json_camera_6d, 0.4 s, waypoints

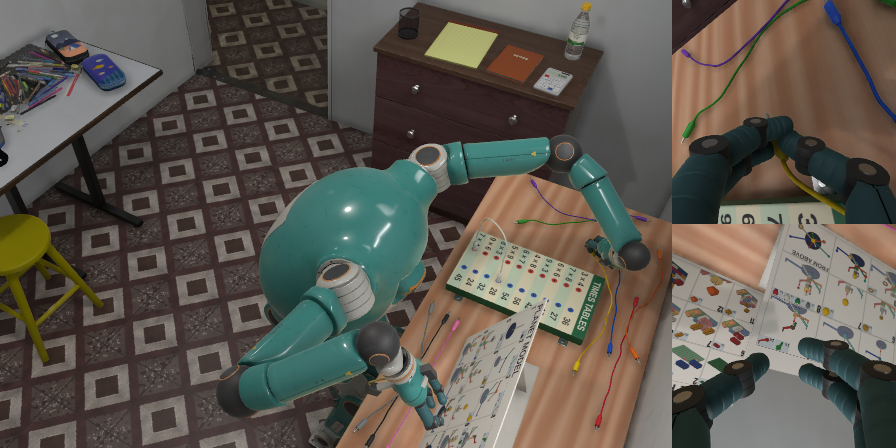R 185 341 1218, 50 63 60, -1 -68 73, 22, tips 0 -20 145, 12 19 147, -12 19 147. L 722 77 1829, 2 0 100, 62 78 -1, 0, tips 0 4 142, 12 -1 144, -12 -14 146. Base. Camera 2193, 0 -69 -72
{"right": {"position": [0.185, 0.341, 1.218], "rotation": [-0.867, 0.372, 0.331, -0.015, -0.684, 0.730], "gripper": 0.022, "thumb": [0.000, -0.020, 0.145], "index": [0.012, 0.019, 0.147], "middle": [-0.012, 0.019, 0.147]}, "left": {"position": [0.722, 0.077, 1.829], "rotation": [0.783, -0.622, -0.016, 0.622, 0.783, -0.013], "gripper": 0.000, "thumb": [0.000, 0.004, 0.142], "index": [0.012, -0.001, 0.144], "middle": [-0.012, -0.014, 0.146]}, "base": [0.000, 0.000, 0.000]}

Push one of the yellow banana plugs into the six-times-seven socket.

{"right": {"position": [0.185, 0.341, 1.218], "rotation": [-0.867, 0.372, 0.331, -0.014, -0.683, 0.730], "gripper": 0.022, "thumb": [0.000, -0.020, 0.146], "index": [0.012, 0.019, 0.147], "middle": [-0.012, 0.019, 0.147]}, "left": {"position": [0.671, 0.047, 1.795], "rotation": [0.960, -0.035, 0.277, 0.122, 0.946, -0.301], "gripper": 0.000, "thumb": [0.000, -0.010, 0.134], "index": [0.012, 0.010, 0.137], "middle": [-0.012, 0.006, 0.138]}, "base": [0.000, 0.000, 0.000]}
